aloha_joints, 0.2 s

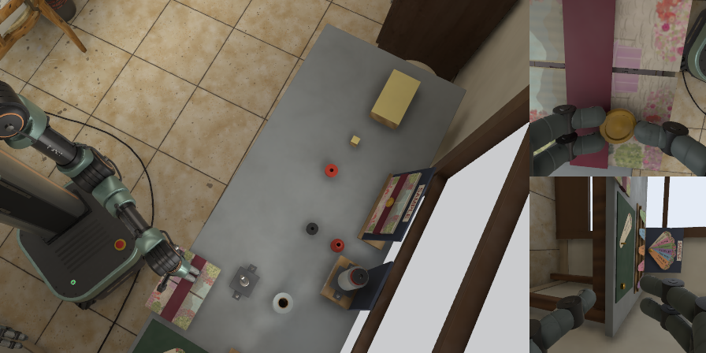R joints -43 7 120 76 -26 -79, 364 -151 866, 81 47 -35, 30 18 94, 40, tips 0 -29 146, 12 28 147, -12 28 147. L joints 11 8 87 7 -94 20, 493 294 779, 7 2 -100, -93 -35 -7, 23, tips 0 22 130, 12 -18 131, -12 -18 130. Torso joints 754. Base. Camera 740 392 2189, -21 19 -96, 65 76 1
[0.194, 0.139, 1.518, 0.116, -1.646, 0.350, 0.18, 0.000, 0.022, 0.130, 0.012, -0.018, 0.131, -0.012, -0.018, 0.130, -0.754, 0.118, 2.091, 1.330, -0.455, -1.387, 0.32, 0.000, -0.029, 0.146, 0.012, 0.028, 0.147, -0.012, 0.028, 0.147, 0.754, 0.000, 0.000, 0.000]

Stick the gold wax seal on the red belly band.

[0.210, 0.135, 1.503, 0.115, -1.657, 0.348, 0.06, 0.000, 0.020, 0.128, 0.012, -0.016, 0.129, -0.012, -0.016, 0.130, -0.754, 0.118, 2.090, 1.334, -0.455, -1.390, 0.32, 0.000, -0.029, 0.146, 0.012, 0.028, 0.147, -0.012, 0.029, 0.147, 0.754, 0.000, 0.000, 0.000]
